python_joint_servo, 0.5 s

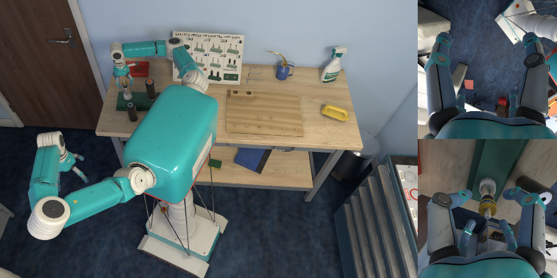R joints 57 60 -53 87 80 -91 -54, 506 -354 178, 0 1 -100, 0 100 1, 68, tips 0 -40 123, 40 0 123, 0 41 123, -40 0 123. L joints 148 91 -127 133 -57 80 -35, 291 307 391, 0 1 -100, 1 -100 -1, 126, tips 0 73 123, 73 0 123, 0 -73 123, -73 0 123. Torso joints 599. Base. Camera -418 675 1552, 21 -53 -83, -91 -41 3
right.servo_j([1.001, 1.039, -0.918, 1.512, 1.389, -1.594, -0.950])
right.gripper.move(0.068)
right.move_thumb(0.000, -0.040, 0.123)
right.move_index(0.040, 0.000, 0.123)
right.move_middle(0.000, 0.041, 0.123)
right.move_ring(-0.040, 0.000, 0.123)
left.servo_j([2.585, 1.581, -2.225, 2.325, -0.997, 1.397, -0.602])
left.gripper.move(0.126)
left.move_thumb(0.000, 0.073, 0.123)
left.move_index(0.073, 0.000, 0.123)
left.move_middle(0.000, -0.073, 0.123)
left.move_ring(-0.073, 0.000, 0.123)
torso.move(0.599)
base.move(0.000, 0.000, 0.000)

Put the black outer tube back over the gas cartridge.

right.servo_j([1.049, 1.070, -0.884, 1.581, 1.437, -1.670, -0.896])
right.move_thumb(0.000, -0.041, 0.123)
right.move_index(0.041, 0.000, 0.123)
base.move(0.000, 0.000, 0.001)
